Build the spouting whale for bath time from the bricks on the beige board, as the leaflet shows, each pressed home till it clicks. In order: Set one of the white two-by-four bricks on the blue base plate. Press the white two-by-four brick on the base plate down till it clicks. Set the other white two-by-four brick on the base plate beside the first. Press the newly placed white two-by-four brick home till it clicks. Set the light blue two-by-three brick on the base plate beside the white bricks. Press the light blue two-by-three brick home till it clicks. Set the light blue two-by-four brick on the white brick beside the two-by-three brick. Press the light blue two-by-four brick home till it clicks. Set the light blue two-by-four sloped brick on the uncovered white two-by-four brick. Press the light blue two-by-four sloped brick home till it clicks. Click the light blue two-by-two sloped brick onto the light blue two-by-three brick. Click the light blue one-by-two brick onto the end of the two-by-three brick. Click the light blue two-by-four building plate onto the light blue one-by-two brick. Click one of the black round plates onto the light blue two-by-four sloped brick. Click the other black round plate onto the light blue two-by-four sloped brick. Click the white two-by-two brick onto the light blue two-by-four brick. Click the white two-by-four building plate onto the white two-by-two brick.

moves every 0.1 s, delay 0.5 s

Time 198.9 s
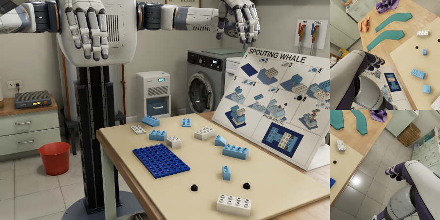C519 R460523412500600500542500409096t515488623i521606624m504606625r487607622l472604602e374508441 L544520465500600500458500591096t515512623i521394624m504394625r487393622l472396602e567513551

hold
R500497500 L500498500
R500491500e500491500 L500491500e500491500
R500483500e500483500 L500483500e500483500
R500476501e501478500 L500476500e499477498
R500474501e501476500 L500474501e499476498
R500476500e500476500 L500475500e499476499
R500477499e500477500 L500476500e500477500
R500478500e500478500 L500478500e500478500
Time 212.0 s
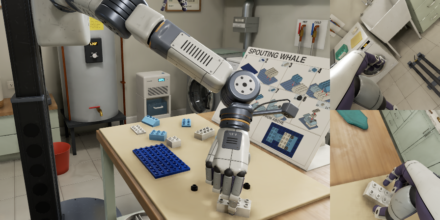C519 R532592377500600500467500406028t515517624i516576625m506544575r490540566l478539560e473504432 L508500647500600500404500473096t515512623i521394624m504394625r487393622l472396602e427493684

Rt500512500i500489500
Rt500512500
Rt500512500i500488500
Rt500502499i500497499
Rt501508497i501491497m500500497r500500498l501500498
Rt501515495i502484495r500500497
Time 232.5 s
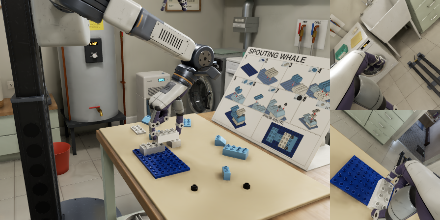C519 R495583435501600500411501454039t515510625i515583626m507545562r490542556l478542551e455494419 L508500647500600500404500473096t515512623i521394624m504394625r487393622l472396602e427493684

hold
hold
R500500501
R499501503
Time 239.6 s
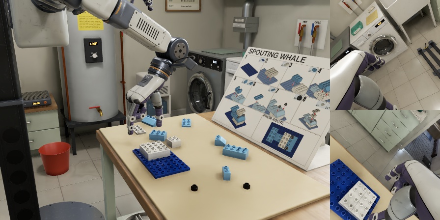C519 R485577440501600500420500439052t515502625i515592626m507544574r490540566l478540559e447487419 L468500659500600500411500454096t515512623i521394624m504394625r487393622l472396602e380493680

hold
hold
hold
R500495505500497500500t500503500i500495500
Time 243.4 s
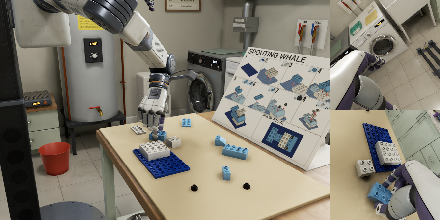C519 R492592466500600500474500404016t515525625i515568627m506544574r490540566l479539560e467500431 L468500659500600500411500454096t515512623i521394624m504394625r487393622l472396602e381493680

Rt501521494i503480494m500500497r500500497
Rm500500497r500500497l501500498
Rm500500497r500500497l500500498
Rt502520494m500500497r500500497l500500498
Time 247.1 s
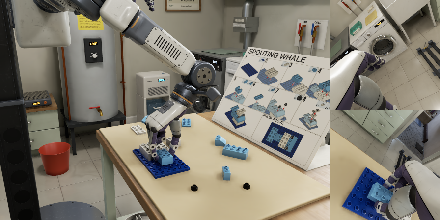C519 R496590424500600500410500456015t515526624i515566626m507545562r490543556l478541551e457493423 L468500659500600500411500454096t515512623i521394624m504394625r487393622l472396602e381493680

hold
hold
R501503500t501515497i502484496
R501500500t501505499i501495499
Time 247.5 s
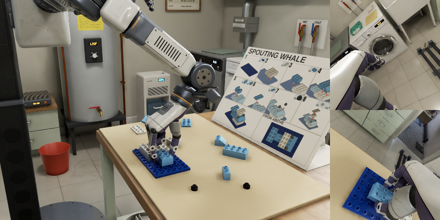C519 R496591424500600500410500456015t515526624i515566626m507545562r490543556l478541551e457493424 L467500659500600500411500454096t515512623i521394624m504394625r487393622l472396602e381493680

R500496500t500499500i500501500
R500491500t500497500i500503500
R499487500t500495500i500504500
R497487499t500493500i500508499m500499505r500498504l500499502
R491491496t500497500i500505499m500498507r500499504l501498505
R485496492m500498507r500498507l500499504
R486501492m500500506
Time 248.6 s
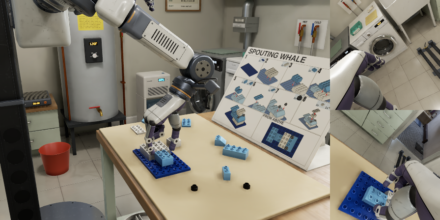C519 R494585423500600500410500456026t515519624i515575625m507543568r490541560l479540555e452489421 L468500659500600500411500454096t515512623i521394624m504394625r487393622l472396602e381493680

R499518499t500503500
R500520499t500503500
R500522499t499503501
R501522499l501499501
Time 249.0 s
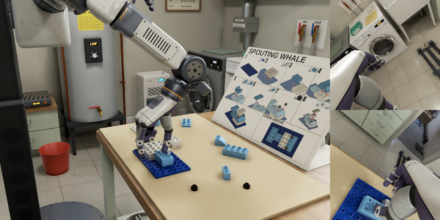C519 R490586421501600501410501456028t515516624i515575625m507543574r490541564l478540557e451488420 L467500660500600500411500454096t515512623i521394624m504394625r487393622l472396602e381493680

hold
R501518498t498503502
R501514498
R501510499t498504502
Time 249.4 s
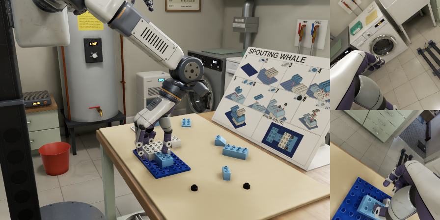C519 R490587422504600501410504457026t516518623i515575625m507543574r490541565l478540559e451488420 L466500660500600500411500454096t515512623i521394624m504394625r487393622l472396602e381493680

R500506499t499504501
R500502500
R500499500
R500497500
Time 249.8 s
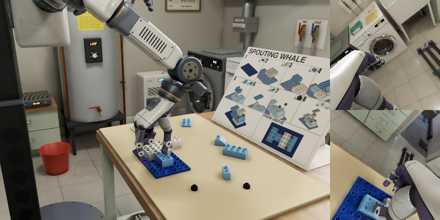C519 R490587421505600501410505457026t515518624i515575625m507543574r490541566l479539560e450488420 L467500660500600500411500454096t515512623i521394624m504394625r487393622l472396602e381493680

R500496500t500501499
Rt501498499
hold
hold
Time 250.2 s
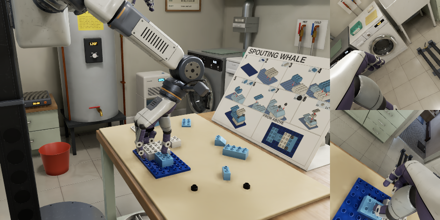C519 R490586421502600501410502456025t514519626i515575625m507543574r490541566l479539560e450488420 L468500659500600500411500454096t515512623i521394624m504394625r487393622l472396602e381493680

hold
R500503500
R500506500
R500508499
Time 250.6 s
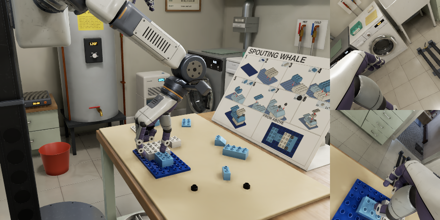C519 R490585421500600501410500456023t515521625i515575625m507543574r490541566l479539560e450488420 L468500659500600500411500454096t515512623i521394624m504394625r487393622l472396602e381493680

R500509499
R500511500t500499500
R500515501
R500518500
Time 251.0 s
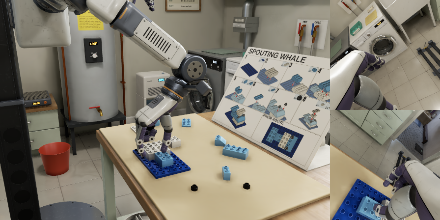C519 R490586421500600501410500456024t515520624i515575625m507543574r490541566l479539560e451488420 L468500659500600500411500454096t515512623i521394624m504394625r487393622l472396602e381493680

R500521500t500496501
R500521499
hold
R501516499t499495503
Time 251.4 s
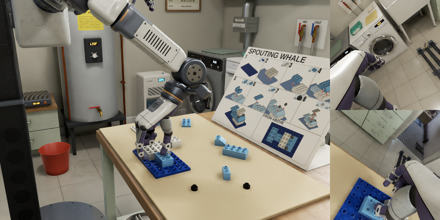C519 R490588421501600500410501457023t515521624i515575625m507543574r490541566l479539560e452489421 L467500660500600500411500454096t515512623i521394624m504394625r487393622l472396602e381493680

R501511499t499494503
R501506500
R500502500t500493502
R500498500t500493502
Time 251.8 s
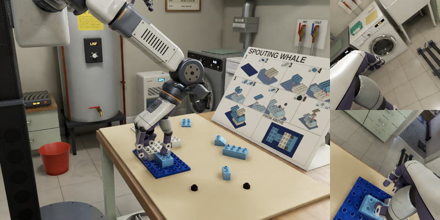C519 R490588421504600501410504457022t515522622i515575625m507543574r490541566l479539560e451488420 L466500660500600500411500454096t515512623i521394624m504394625r487393622l472396602e381493680

R501495501
R501496501
hold
Rt500502499
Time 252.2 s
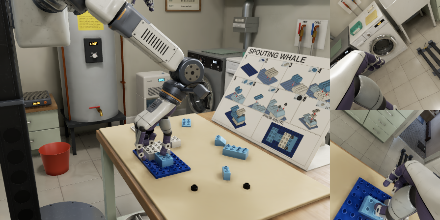C519 R490587421502600501410502457023t515521624i515575625m507543574r490541566l479539560e451488420 L467500659500600500411500454096t515512623i521394624m504394625r487393622l472396602e381493680

Rt500504498
R501500500500499500500t500499498i500505500
R504496501500495500500t500485499i500516500
R509492503500490500500t500483500i500517500
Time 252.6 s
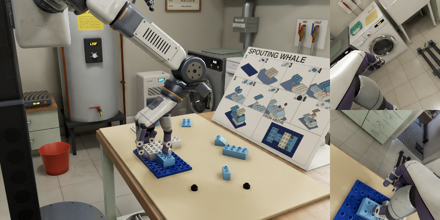C519 R490586421500600501410501456029t515515626i515575625m507543574r490541566l479539560e451488420 L468500659500600500411500454096t515512623i521394624m504394625r487393622l472396602e381493680

R516492505500483500500
R521494507500477500500
R524496508500474500500
R524497508499473500500
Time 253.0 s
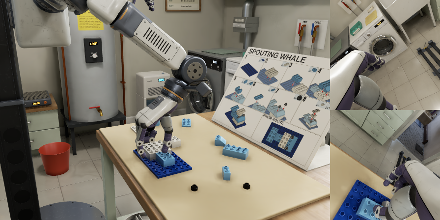C519 R491585421500600501411500454035t515513624i515582625m507543574r490541566l479539560e451488420 L468500659500600500411500454096t515512623i521394624m504394625r487393622l472396602e381493680

R524498508499472500500
R524498508500472500500
R524498509500472500500
R524499508500472499500
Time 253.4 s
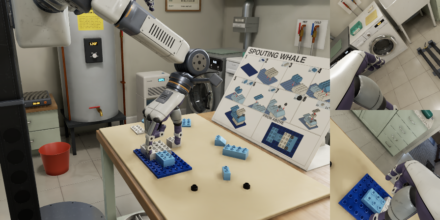C519 R499582424500600501430500429053t515500624i515593625m507543574r490541566l479539560e453489421 L468500659500600500411500454096t515512623i521394624m504394625r487393622l472396602e381493680

R524499508500472499500
R524499508500473500500
R524499508500473500500
R525500507500472499500
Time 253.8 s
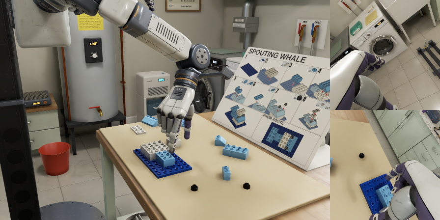C519 R511581427499600500470500405053t515500624i515593625m507543574r490541566l479539560e455491422 L468500659500600500411500454096t515512623i521394624m504394625r487393622l472396602e381493680

R524500507500472499500
R523499508500473500500
R524499508500473500500
R524500507500473499500
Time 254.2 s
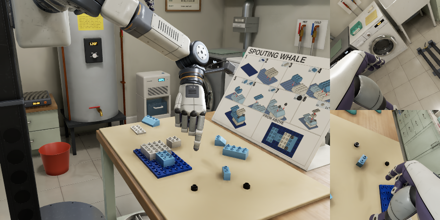C519 R520581430499600500505500400053t515500624i515593625m507543574r490541566l479539560e456491423 L468500659500600500411500454096t515512623i521394624m504394625r487393622l472396602e381493680

R524501507500472499500
R524501508500473500500
R524501508500474500500
R521502507501476499500
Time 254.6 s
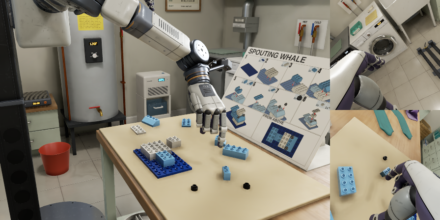C519 R531581433499600500544500410053t515500624i515593625m507543574r490541566l479539560e455491423 L468500659500600500411500454096t515512623i521394624m504394625r487393622l472396602e381493680

R515503505501482499500
R510504502500488500500
R505503501500494500500
hold
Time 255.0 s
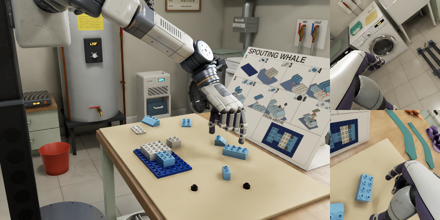C519 R541581436499600499576500435053t515500624i515593625m507543574r490541566l479539560e456492423 L468500659500600500411500454096t515512623i521394624m504394625r487393622l472396602e381493680

hold
R499505499
R500511499
R500516499500500499500
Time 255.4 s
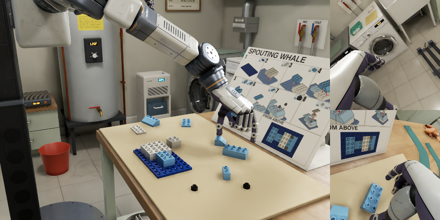C519 R546582438499600500588500452053t515500624i515593625m507543574r490541566l479539560e457493424 L468500659500600500411500454096t515512623i521394624m504394625r487393622l472396602e381493680

R501517499
R500515499
R500512500
R500509500
R500506500
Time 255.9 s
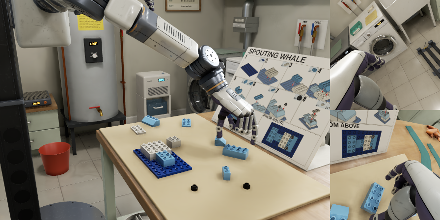C519 R546585438500600500588500452053t515500624i515593625m507543574r490541566l479539560e458494424 L468500659500600500411500454096t515512623i521394624m504394625r487393622l472396602e381493680

hold
hold
hold
Rt500512500i500487500
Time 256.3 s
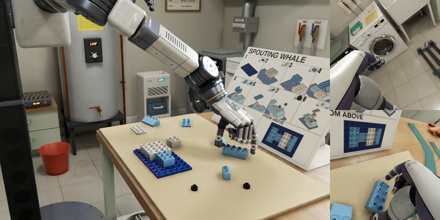C519 R546591437500600500588499452053t515500624i515593625m507543574r490541566l479539560e460496426 L468500659500600500411500454096t515512623i521394624m504394625r487393622l472396602e381493680

hold
Rt500511500i500487500
Rt501501500i501497500
Rt501508500i502490500m500500498r500500499l500500498
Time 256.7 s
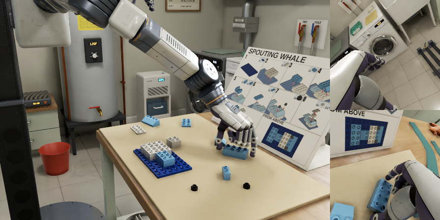C519 R546592437501600500588499452053t515500624i515593625m507543574r490541566l479539560e460497426 L468500659500600500411500454096t515512623i521394624m504394625r487393622l472396602e381493680

Rt501516499i502484499m500500497r500500497
Rt500520498i501482498m500500497l501500497
Rt501521498i501481497m500500497r500500497
Rm500500497r500500497l501501497
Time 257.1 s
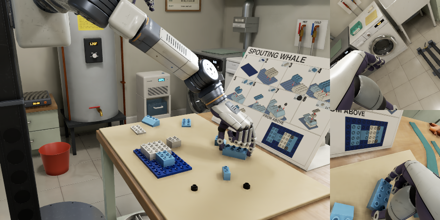C519 R546592437501600500588499452040t515508624i514583625m507543574r490541566l479539560e460497426 L468500659500600500411500454096t515512623i521394624m504394625r487393622l472396602e381493680

Rm500500497
R498497500500502500500m500500497r500500497l500500498
R495492499500506500500m500500497l500500498
R490489499501512500500m500500497r500501497l500500498
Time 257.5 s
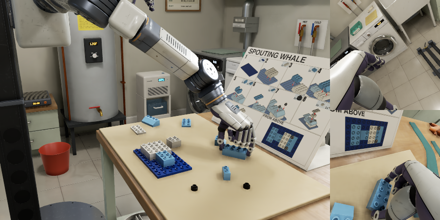C519 R546592437501600500588499452039t515509624i515582625m507543570r490541562l479539557e460497426 L468500659500600500411500454096t515512623i521394624m504394625r487393622l472396602e381493680

R483489499500519500500
R478490499500525500500m500501498l500501499
R477492498500528501500r499501498l500501499
R476494497500528501500
